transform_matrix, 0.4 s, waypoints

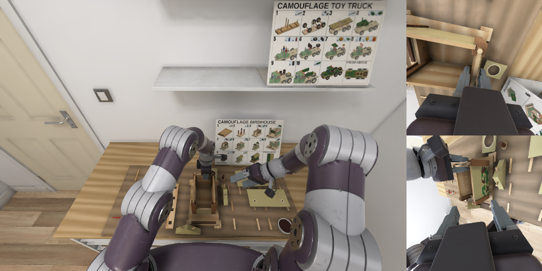R 390 -151 245, 9 67 -73, 10 -74 -67, 73. L 494 -5 129, 0 0 -100, 100 1 0, 22. Base. Camera 26 0 867, 73 1 -69, 2 -100 0
right matrix: 0.991 0.098 0.091 0.390 0.011 -0.739 0.674 -0.151 0.133 -0.667 -0.733 0.245; gripper: 0.073
left matrix: -0.012 1.000 -0.003 0.494 1.000 0.012 0.005 -0.005 0.005 -0.003 -1.000 0.129; gripper: 0.022
base: 0.000 0.000 0.000

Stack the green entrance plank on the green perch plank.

right matrix: 0.983 0.162 0.091 0.398 0.067 -0.763 0.643 -0.145 0.174 -0.626 -0.760 0.244
left matrix: -0.012 1.000 -0.003 0.494 1.000 0.012 0.005 -0.002 0.005 -0.003 -1.000 0.159
